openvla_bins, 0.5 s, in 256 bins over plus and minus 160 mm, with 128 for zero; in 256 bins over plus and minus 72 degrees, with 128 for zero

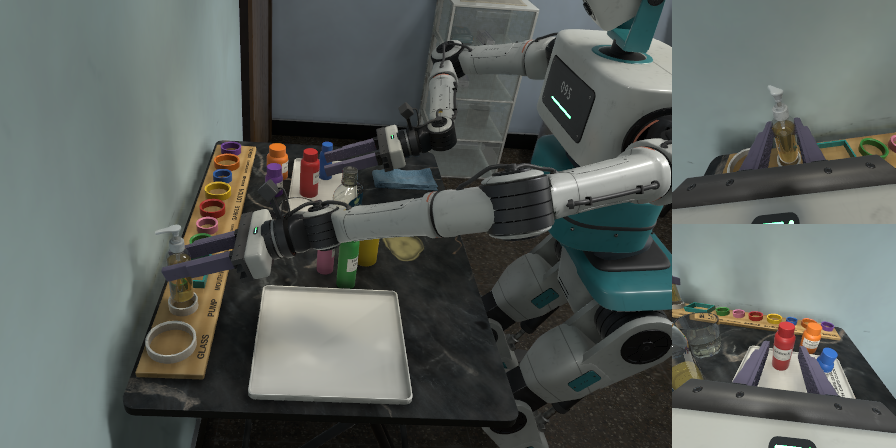R -13 -140 1302, -96 23 15, -1 -56 83, 54. L -266 66 938, -96 24 15, -1 -57 82, 38. Base. Camera 710, 7 -82 -56

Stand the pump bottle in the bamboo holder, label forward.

128 128 128 128 128 128 108 127 144 138 128 128 128 59 128 128 128
